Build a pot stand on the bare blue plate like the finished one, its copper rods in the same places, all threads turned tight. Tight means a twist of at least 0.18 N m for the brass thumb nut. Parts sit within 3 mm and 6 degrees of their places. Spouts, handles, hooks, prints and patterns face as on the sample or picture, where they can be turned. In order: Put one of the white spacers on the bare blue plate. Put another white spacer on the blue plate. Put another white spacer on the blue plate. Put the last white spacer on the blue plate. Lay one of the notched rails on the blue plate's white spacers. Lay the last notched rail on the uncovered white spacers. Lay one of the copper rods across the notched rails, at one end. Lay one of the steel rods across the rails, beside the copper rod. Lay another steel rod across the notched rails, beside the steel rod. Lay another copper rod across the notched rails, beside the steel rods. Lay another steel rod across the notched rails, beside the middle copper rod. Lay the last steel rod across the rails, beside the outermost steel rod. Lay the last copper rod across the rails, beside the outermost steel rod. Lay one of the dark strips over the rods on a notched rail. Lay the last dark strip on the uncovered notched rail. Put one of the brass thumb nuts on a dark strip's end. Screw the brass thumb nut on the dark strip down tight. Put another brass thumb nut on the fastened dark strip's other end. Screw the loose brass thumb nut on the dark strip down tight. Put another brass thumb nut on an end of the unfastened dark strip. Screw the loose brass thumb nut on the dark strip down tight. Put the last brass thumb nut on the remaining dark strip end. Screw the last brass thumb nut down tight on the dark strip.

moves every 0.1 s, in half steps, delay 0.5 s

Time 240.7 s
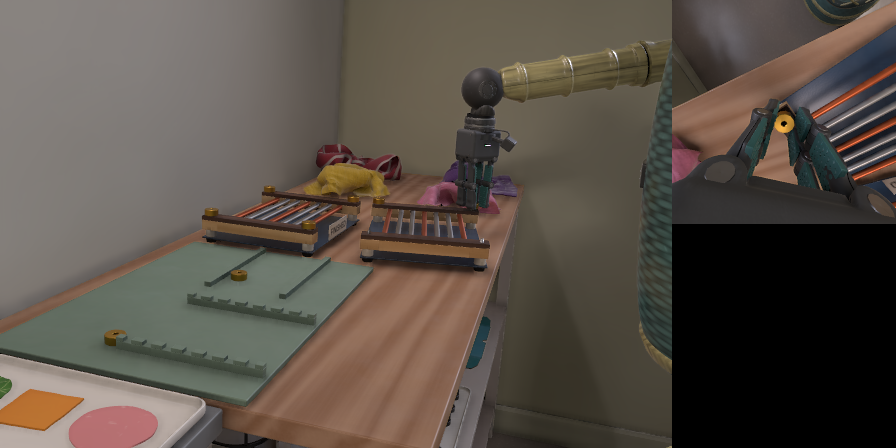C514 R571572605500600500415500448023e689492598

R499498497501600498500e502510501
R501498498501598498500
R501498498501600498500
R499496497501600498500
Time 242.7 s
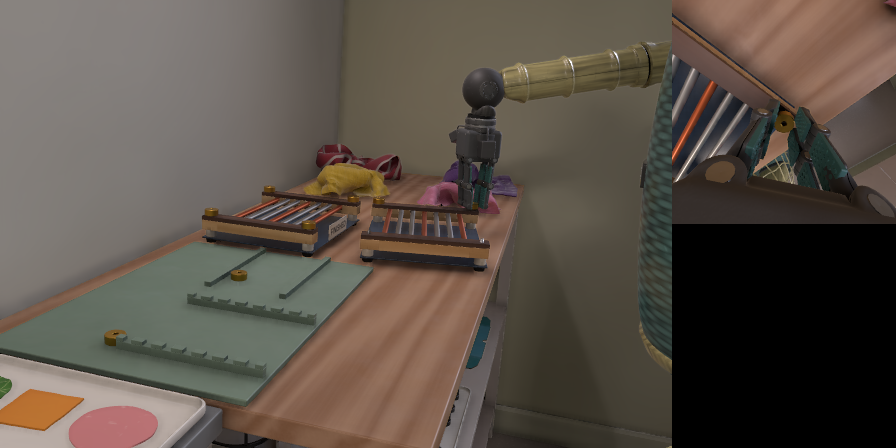C514 R571572605500600500600500505023e690493598

R501496498501598498510
R501496498501574498508
R501496498498532499500
R498500499498480499500
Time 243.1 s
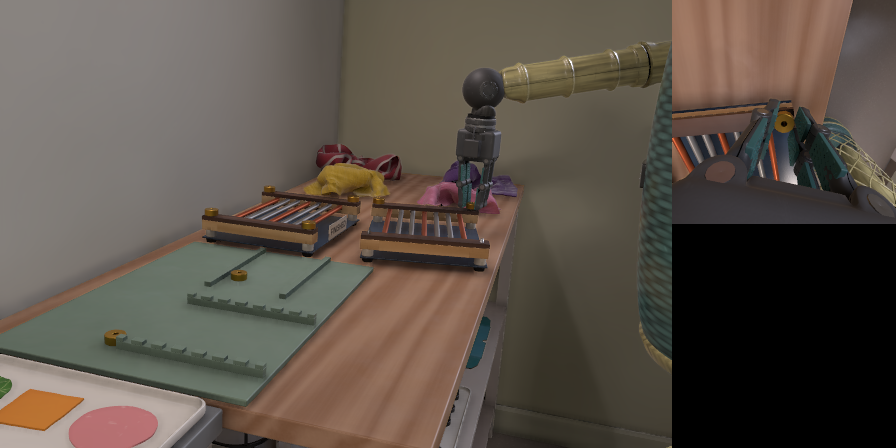C514 R571572605500600500576500435023e689491598

R498500499500432500500
R499498497500408500500
R501498498500402500500
R500498500500400500500
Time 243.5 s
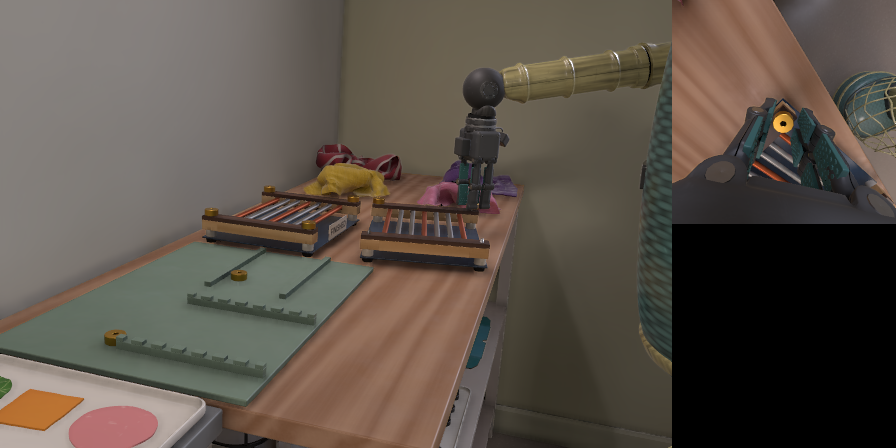C514 R571572604500600500525500403032e690493598

R500500500499400502500
R501500498499400502500
R501498498500400500500
R499498497500400500500
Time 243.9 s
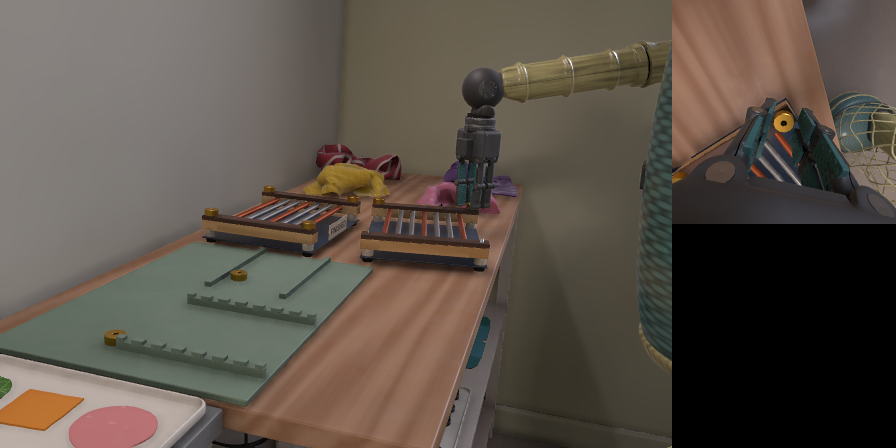C514 R571572604500600500570500428031e689492598

R499498497500402500500
R501498498500402500500e504506500
R500498500500400500500
R498500499500400500500
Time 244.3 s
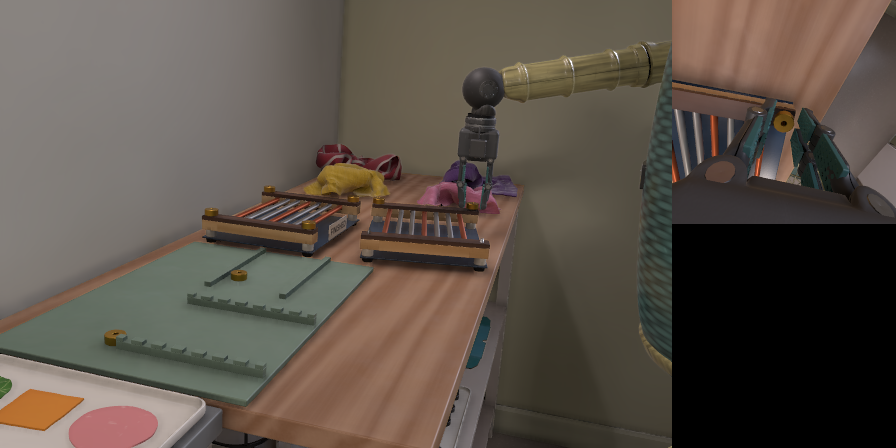C514 R571572605500600500600500497031e689492598

R498498499499400502500
R499498497499400502500
R501498498500402500500
R501500498500402500500
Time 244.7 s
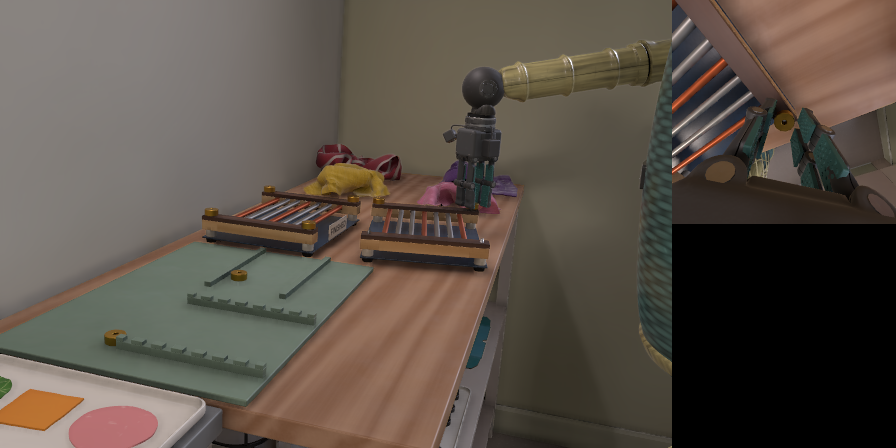C514 R571572604500600500575500566031e689492598

R499500497500400500500
R499498497499400502500e504506500
R500498500499400502500
R500500500500400500500
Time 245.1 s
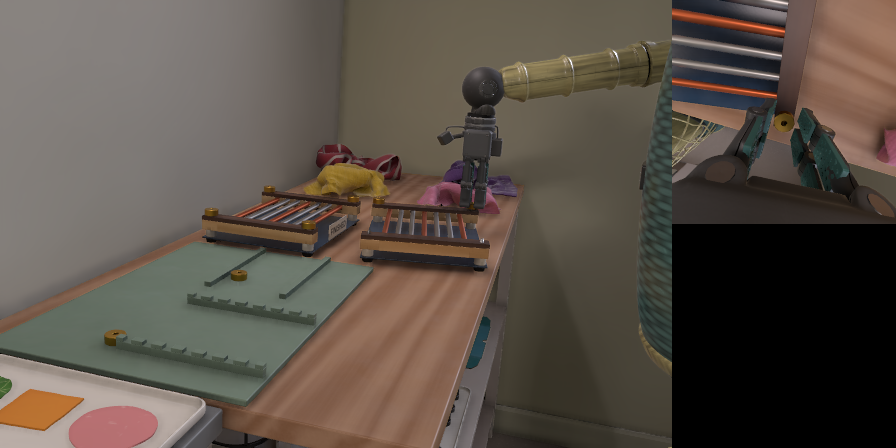C514 R571572604500600500509500600031e689491598

R498498499502400501500
R499498497500402500500
R501498498500402500500
R501498498499400502500e507510498
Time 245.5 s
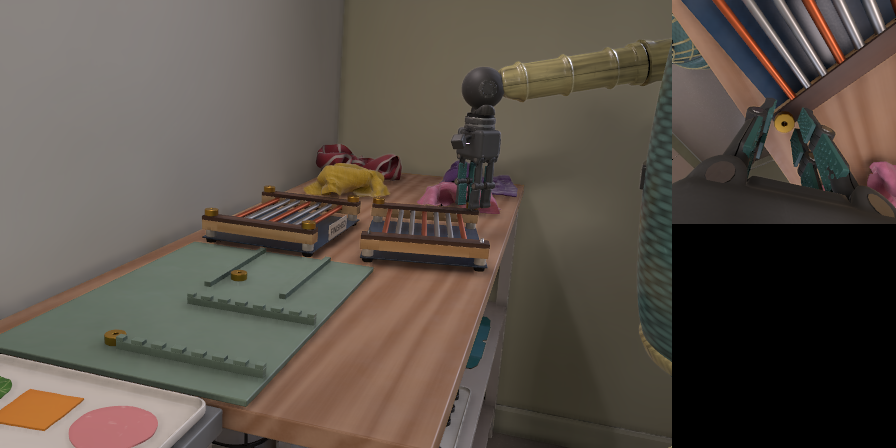C514 R571572604500600499438500578031e689492598

R501498498499400502500
R500500500500414500483
R498498499500452500500
R499498497
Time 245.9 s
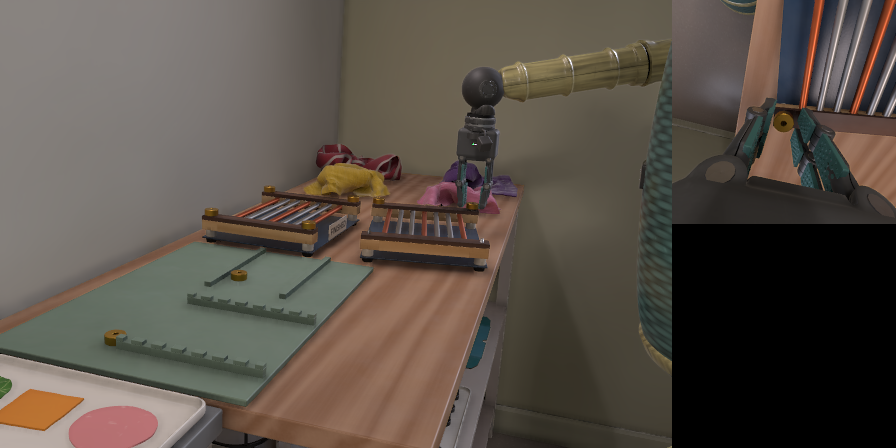C514 R571572604501600500401501514031e689491598

R501498498500498500500
hold
R499498497500500500491
hold
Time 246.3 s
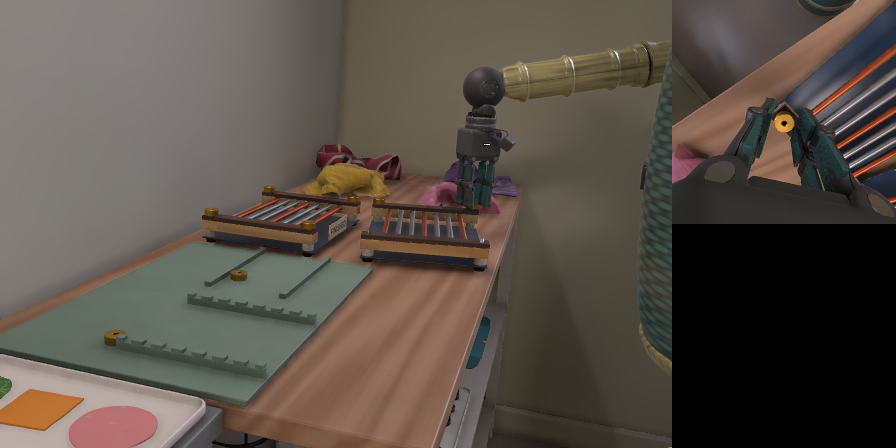C514 R571572605500600500414500449028e689492598

hold
hold
R501498498500544500500
R501498498500586500500
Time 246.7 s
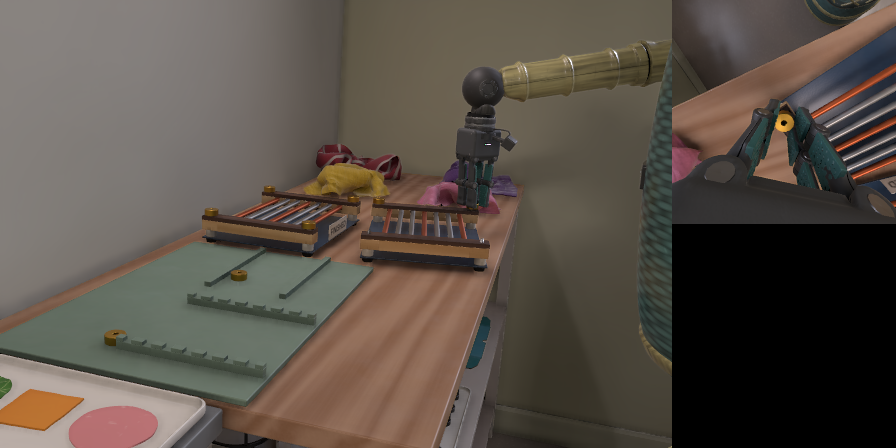C514 R571572605500600500415500447022e689491598

R501498498500598500500e500508500
R499498497501598498500
R499498497501600498500
R499498497501600498500
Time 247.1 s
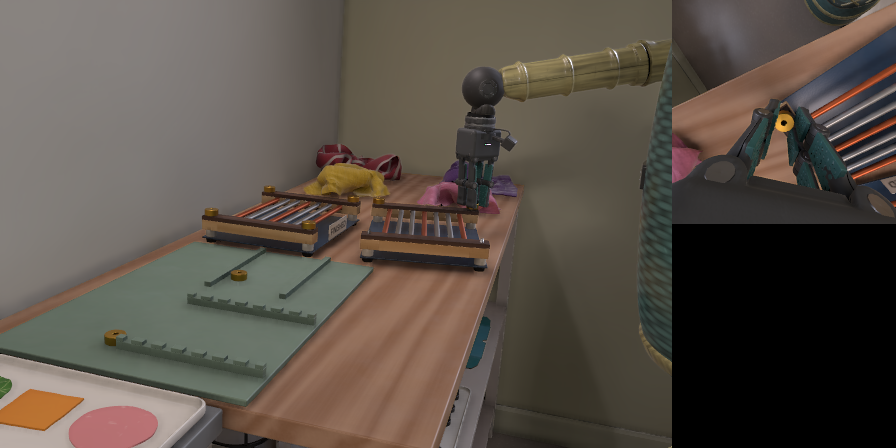C514 R571572605500600500409500459022e689492598

R501498498501600498500
R501498498501598498500
R501498498501598498500
R501498498501600498500
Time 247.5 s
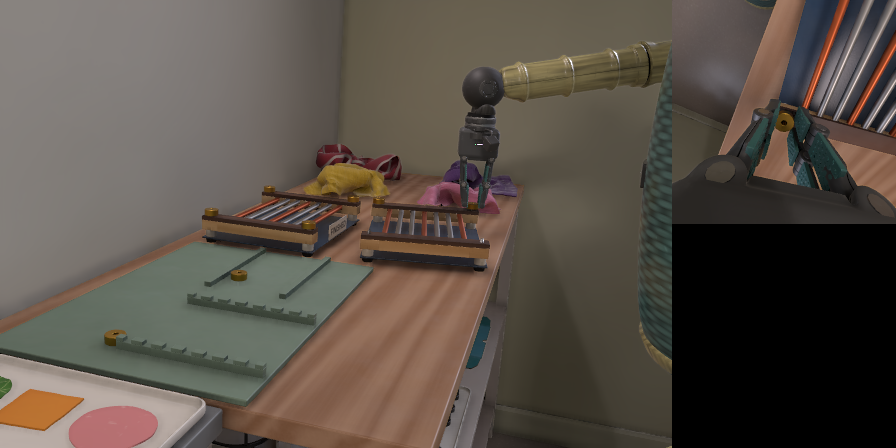C514 R571572605500600500405500532022e689492598

R499498497501600498500e502502501
R499498497501600498500
R501498498500600500500
R501498498500600500500
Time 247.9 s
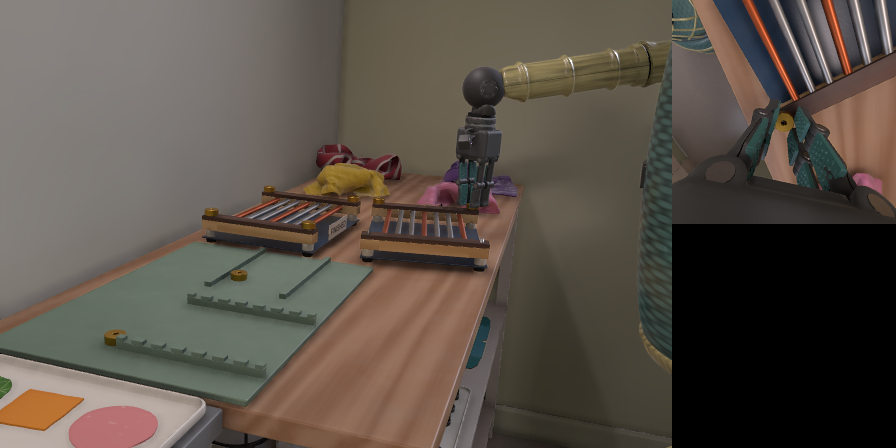C514 R571572605500600500453500589022e689492598

R501498498499598497500
R499498497499600497500
R499498497501600498500
R501498498500600500500
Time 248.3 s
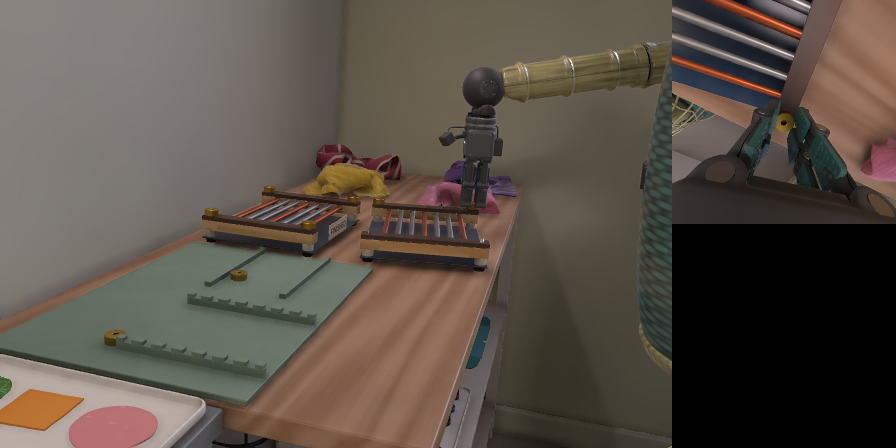C514 R571572605500600500528500596022e690493598

R501498498501600498500
R501498498501598498500
R499498497501598498500
R499498497501600498500e497500501
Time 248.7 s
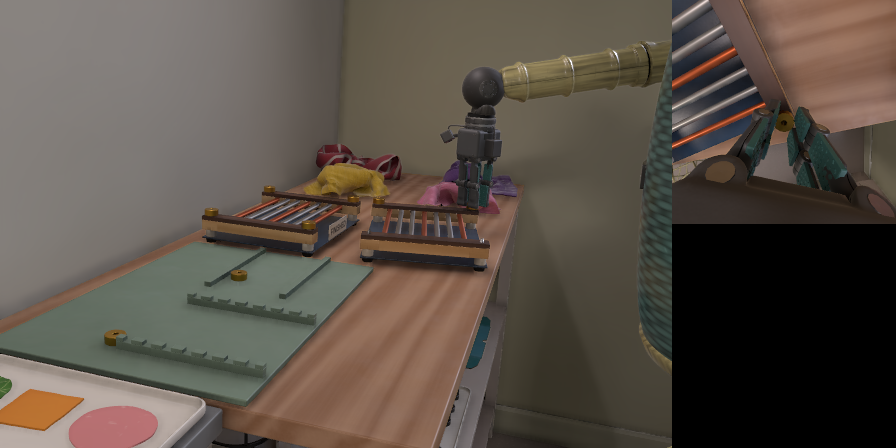C514 R571572605500600500586500550022e689492598

R501498498500600500500
R501498498500600500500
R501498498499600497500
R499498497498598499510
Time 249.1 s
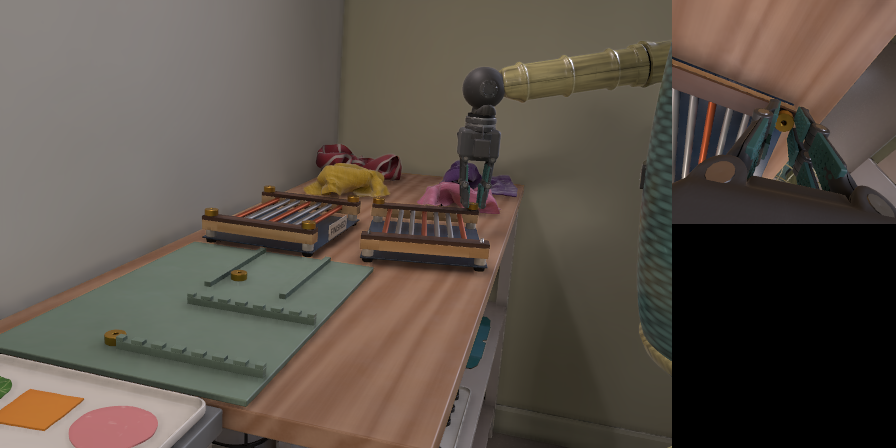C514 R571572605500600500597500478022e689491598

R499498497500572500500
R501498498501532498500
R501500498501482498500
R498500499500434500500
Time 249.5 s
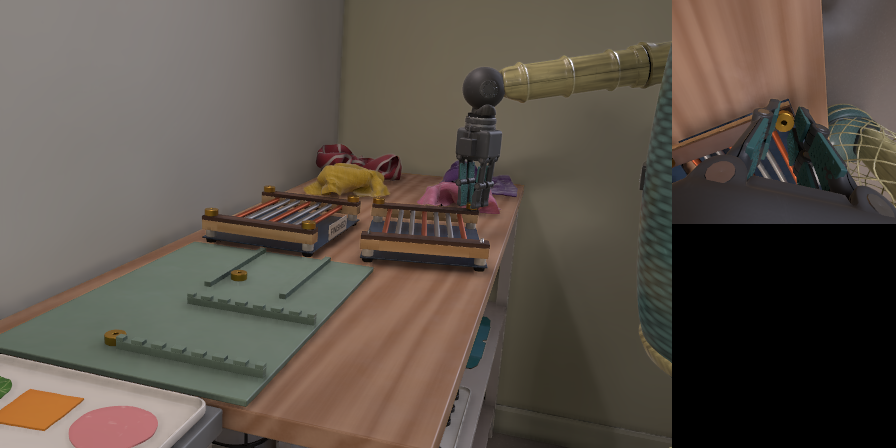C514 R571572605500600500555500416022e689492598

R500498500497406501500
R501498498498400499500
R501500498500400500500
R499500497499400502500e504508500
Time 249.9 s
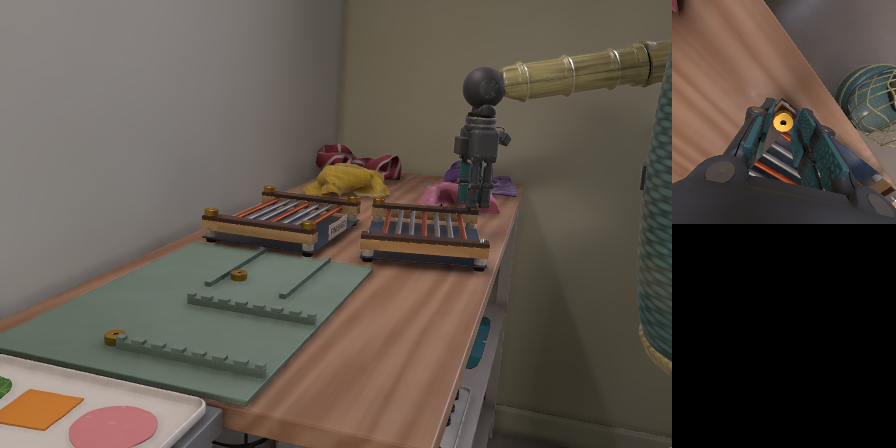C514 R571572604500600500532500405032e689492598

R499498497499402502500
R500498500500402500500
R500500500502400501500
R499500497500400500500
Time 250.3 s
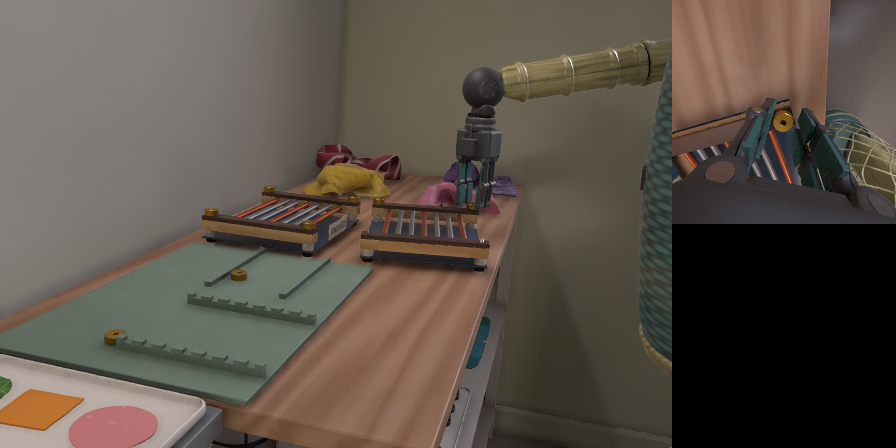C514 R571572604500600500587500451032e689491598

R501498498500400500500
R500498500500402500500
R499500497499400502500e500508500
R499500497499400502500
